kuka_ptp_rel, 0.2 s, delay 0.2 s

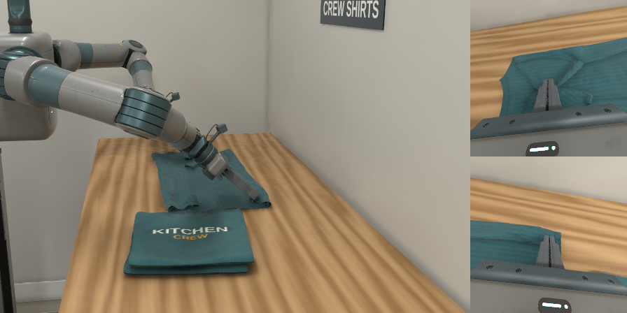R joints 83 46 -110 117 -159 65 -85, 694 -234 35, 74 0 -67, 0 -100 0, 1. L joints 90 51 -119 135 -157 74 -77, 585 247 50, 68 0 -73, 0 -100 0, 2. Torso joints 689. Base. Camera 369 -1788 564, 17 95 -26, 99 -17 0

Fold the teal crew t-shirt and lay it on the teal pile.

R: PTP_REL {A1 -0.83, A2 0.88, A3 -0.15, A4 2.72, A5 -1.45, A6 1.89, A7 0.96}
R: GRIP(0.0)
L: PTP_REL {A1 -0.57, A2 0.42, A3 -0.13, A4 2.20, A5 -0.34, A6 1.76, A7 0.62}
L: GRIP(0.0)
